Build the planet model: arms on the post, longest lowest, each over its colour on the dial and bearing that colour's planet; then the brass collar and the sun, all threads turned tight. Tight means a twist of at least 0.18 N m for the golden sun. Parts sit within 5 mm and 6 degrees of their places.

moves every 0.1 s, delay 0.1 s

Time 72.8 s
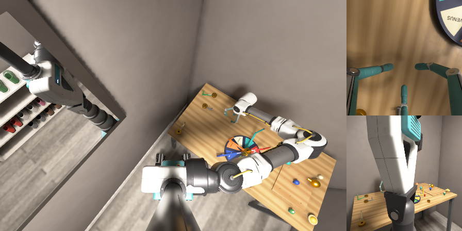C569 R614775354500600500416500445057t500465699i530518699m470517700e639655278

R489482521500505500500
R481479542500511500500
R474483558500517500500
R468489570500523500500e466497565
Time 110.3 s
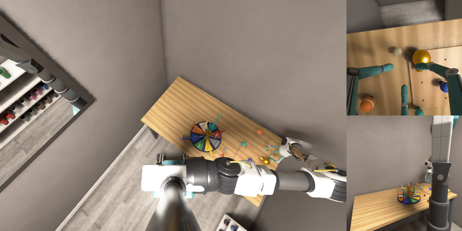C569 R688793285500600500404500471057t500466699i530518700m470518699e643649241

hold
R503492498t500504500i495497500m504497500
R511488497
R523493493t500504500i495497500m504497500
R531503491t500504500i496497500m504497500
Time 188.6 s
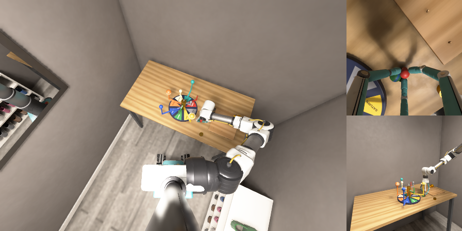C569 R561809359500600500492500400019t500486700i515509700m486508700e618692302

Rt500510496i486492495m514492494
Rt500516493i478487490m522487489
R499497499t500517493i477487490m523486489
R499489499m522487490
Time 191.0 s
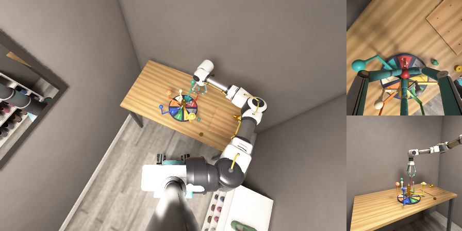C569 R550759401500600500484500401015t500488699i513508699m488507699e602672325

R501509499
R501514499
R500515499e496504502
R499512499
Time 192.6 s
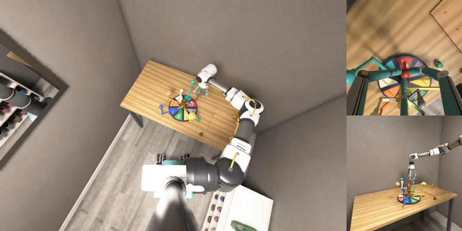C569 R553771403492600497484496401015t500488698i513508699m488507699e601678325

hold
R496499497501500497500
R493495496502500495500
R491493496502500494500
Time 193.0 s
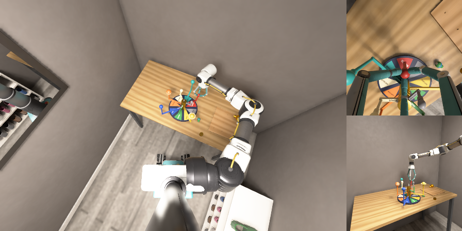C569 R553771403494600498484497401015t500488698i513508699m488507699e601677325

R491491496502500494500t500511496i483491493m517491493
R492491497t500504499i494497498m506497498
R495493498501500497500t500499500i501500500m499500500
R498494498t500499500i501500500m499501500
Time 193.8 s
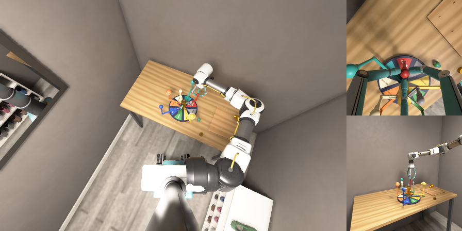C569 R551765401500600500483500401022t500484699i516510699m485509700e600675325

R509490473490531493500t500497501i501500501m497501500e501493501
R511504469486540492500t500494501i504502501m495502500
R511513470484545492500i504502500
R511519473482547494500
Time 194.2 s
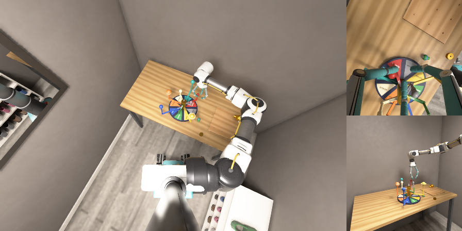C569 R555762393505599488450492414035t500476700i521512700m479512700e601673325

R512521474482547496500
R512523474482546499500t500499500
R513525473482546501500
R515531472482545503500e506519488
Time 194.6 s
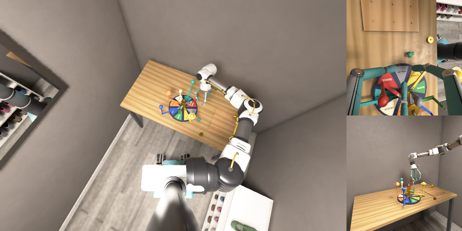C569 R558770383496594467413480454040t500473700i523513699m477513700e599677325

R516538470483543505500e510522484
R515551471487537506500e509527482
R514561472490530505500e503532483
R509559479494519504500
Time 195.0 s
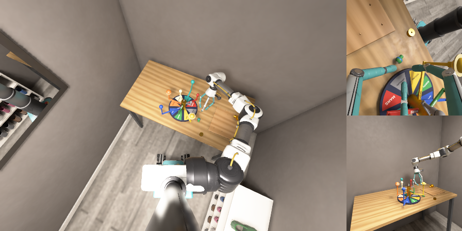C569 R562783373472586458404471503040t500473700i523513699m477513700e602685321

R505548487497510502500
R501529494
R500514497
hold
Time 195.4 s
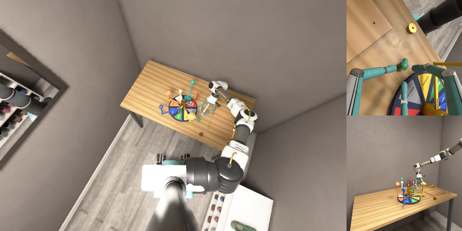C569 R563798369465583458406469516040t500473700i523513699m477513700e599693318

hold
hold
hold
R495506495
R492514491
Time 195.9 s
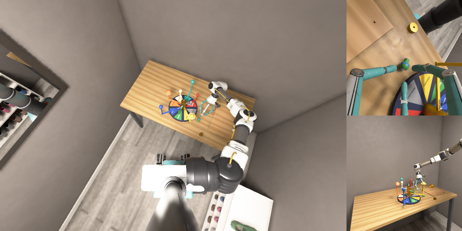C569 R563799369465584458406469516040t500473700i523513699m477513700e599694318

R488523486
R487526485
R488525486500501500500
R491519488
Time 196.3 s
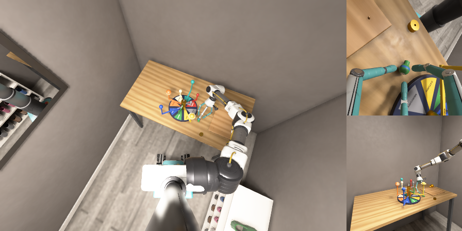C569 R559808365465584458406469516040t500473700i523513699m477513700e597699317

R494512492
Rt500504500i498499500m503498500
Rt500506500i496498500m505497500
Rt500506500i496498500
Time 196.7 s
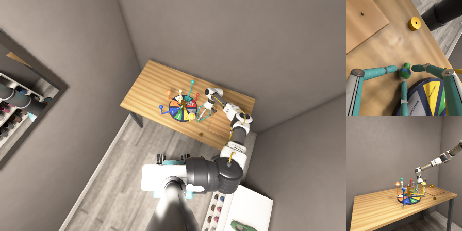C569 R558811363464584458407469517037t500475700i522513699m479512700e596701316

Rt500506500i496498500m505497500
Rt500506500i496498500m505497500
Rt500506500i496498500m505497500
Rt500501500i500499500m501500500
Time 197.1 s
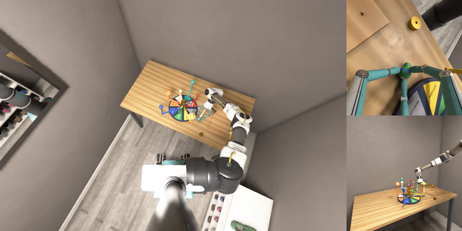C569 R558811363464584458407469517024t500483700i517510700m484509700e596701316

Rt500507497i492495497m509495496
Rt500514495i483490494m517490493
Rt500519493i476487490m523486490
R499497499t500517494m522487491
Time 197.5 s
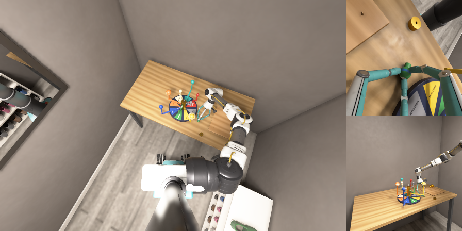C569 R558811363464584458407469517020t500486699i516510699m486508699e596701316

R499489498501500500500t500513495i481488492m519489492
R499480497503500499500t500510496i485490494m516492494e520487494
R501478493509502496500e540480481
R502480488516504494500t500511497
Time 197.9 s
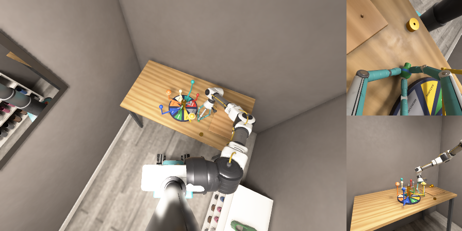C569 R558808363465585460406469516020t500485698i516510699m486508699e599699315

R502483483522506492500i483490494m517491494
R501487481527507491500t500513496i481489493m519490493
R499489480531508490500t500516494i478488491m521489491e550480449
R497492480533508489500i477488491m522489491e541487449
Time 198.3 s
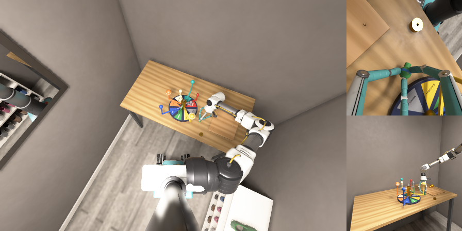C569 R561804360475596490404477515020t500486699i516509699m486508699e621690298

R495493480533508489500
R494494482533507489500i477487491
R494495483533507489500
R495496484533508488500
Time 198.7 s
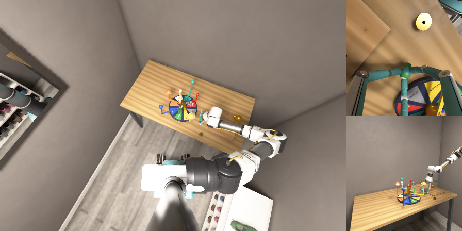C569 R561803357488597522403484516019t500486698i516510699m486508699e628690287

R496498484534508487500
R497501483537509486500
R497506482536508486500
R498512484528506489500
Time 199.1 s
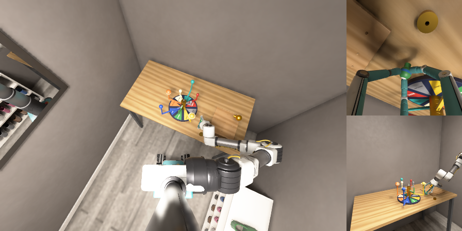C569 R562803354506582557403492521019t500486698i516510699m486508699e628700275

R498514489519503493500
R499513494t500510497i482490493m518492493
R499511497t500509498i484490494m516493494
R499509499
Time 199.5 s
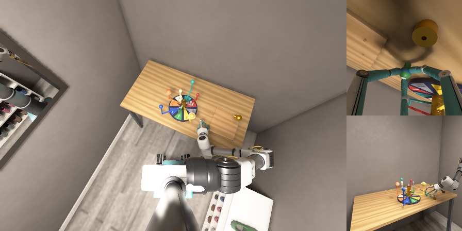C569 R562807352514568572403495524020t500486698i516510699m486508699e622711269

R499507500t500506499i490495497m510496497
Rt500502499i498500499m502499499
Rt500500499i500501500m499500500
Rt500499499i501501500m499501500
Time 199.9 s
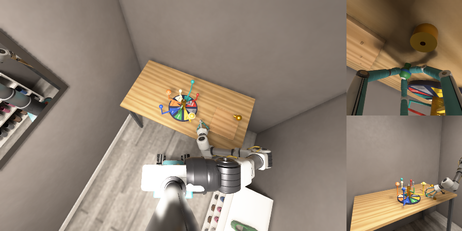C569 R562809352514567573403495524023t500484699i517511699m484509699e621712269

Rt500498500i502501500
Rt500498500i503501500m499501500
Rt500492500i507503500m494504499
Rt500491500m492506499
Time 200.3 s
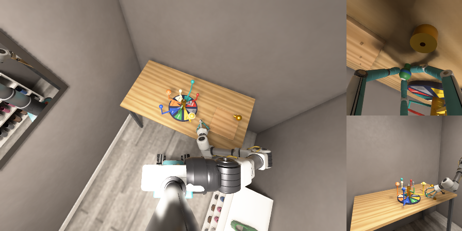C569 R562809352514567572403495524031t500480699i521512699m481511699e621712269

R499499499t500493501i503502501m493505500
Rt500497501m498501501e501497503
R499498500497501500500
R500495502490501501500t500499500
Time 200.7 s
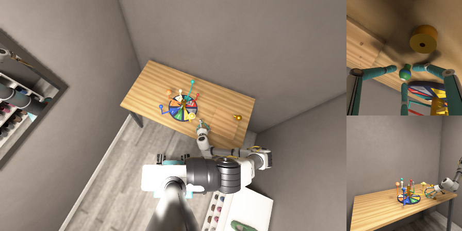C569 R562809352514568572403495524043t500473700i524514700m475514700e621712270

R501493504482500503500
R501491505475500505500
R500491506471500506500
R500491507469500507500
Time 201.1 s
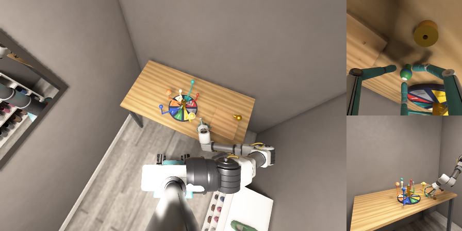C569 R563809353512581557403497525043t500472699i524514700m476514700e623708273

R499492507468500507500
R500493507467500507500
R499494507468500506500
R499495506471500506500e490483538
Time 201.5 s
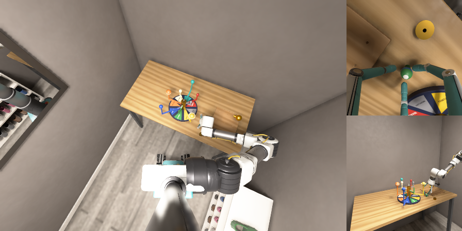C569 R563808353505597525403499526043t500472699i524514700m476514700e625700283

R498495504477500505500
R498496502
R498498500493500502500
hold
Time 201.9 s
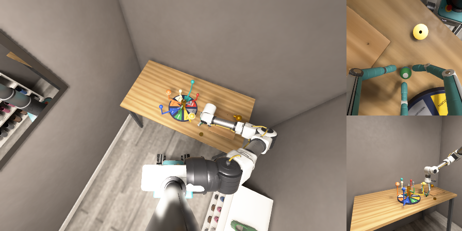C569 R563807353500600502403500526043t500472699i524514700m476514700e622696293

hold
hold
R498501499
R498503499t500503500i497498500m503498500
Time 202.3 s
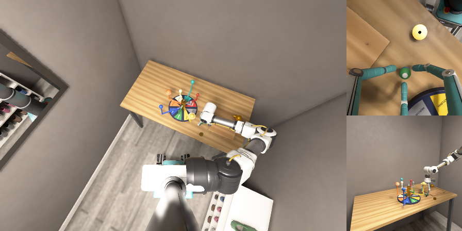C569 R562807353500600500403500526043t500472699i524514700m476514700e621696294

R498503499t500505500i495497500m505497500
Rt500505500i495497500m505497500
Rt500505500i495497500m505497500
Rt500505500i495497500m505497500
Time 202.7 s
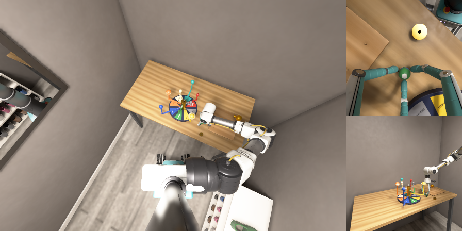C569 R562808353500600500403500526031t500478699i519511700m481511700e621696294

Rt500505500i495497500m505497500
Rt500505500i495497500m505497500
Rt500503499i495497498m505497498
Rt500509496i486492494m513493494
Rt500516494i478487490m521488491
